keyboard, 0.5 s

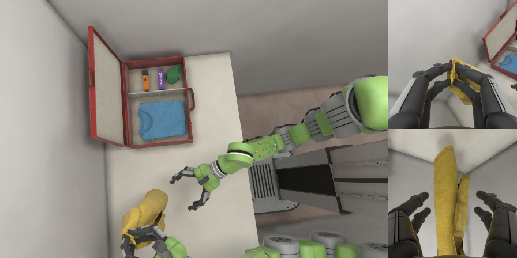R -38 906 -50, -70 54 -47, 58 4 -81, 91, tips 19 -53 146, 18 54 147, -18 54 147, -18 -55 147. L -152 637 -149, -83 50 27, 52 48 71, 0, tips 19 9 145, 18 -6 143, -18 -8 144, -18 7 144. Base. Camera 1257, -1 98 19, 100 1 0

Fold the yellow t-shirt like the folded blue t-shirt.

R> a13 f1 s11 i4 q4 j1 x14 thumb 0 6 0 index 0 -8 0 middle 0 -7 0 ring 0 8 0
